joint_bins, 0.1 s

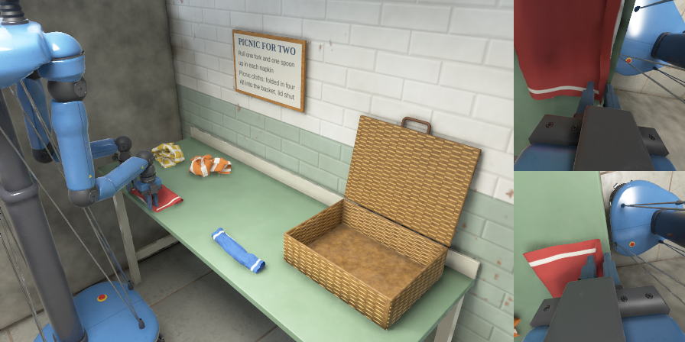R joints -24 -13 107 0 -95 114, 331 -106 842, 0 0 -100, -100 0 0, 18. L joints -25 -12 107 0 -95 -64, 330 97 843, -1 0 -100, -100 -1 1, 22. Torso joints 775. Base. Camera -270 -1525 1772, 57 67 -47, 75 -66 -3

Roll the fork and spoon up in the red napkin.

129 129 130 128 125 127 83 129 129 130 128 125 127 83 128 128 128 128
